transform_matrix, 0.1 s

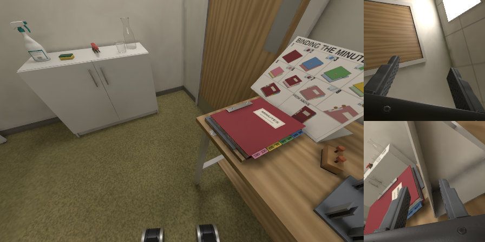R 353 -617 125, 92 30 -25, 14 -85 -50, 43. L 352 383 389, 65 -43 62, -58 25 78, 70. Base. Camera 121 -5 413, 71 -4 -71, -6 -100 0
right matrix: 0.368 0.143 0.919 0.353 -0.425 -0.853 0.303 -0.617 0.827 -0.502 -0.253 0.125; gripper: 0.043
left matrix: 0.485 -0.581 0.653 0.352 0.870 0.246 -0.428 0.383 0.088 0.776 0.624 0.389; gripper: 0.070
base: 0.000 0.000 0.000

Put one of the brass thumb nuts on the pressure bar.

right matrix: 0.368 0.142 0.919 0.367 -0.425 -0.853 0.302 -0.612 0.827 -0.502 -0.254 0.121; gripper: 0.036
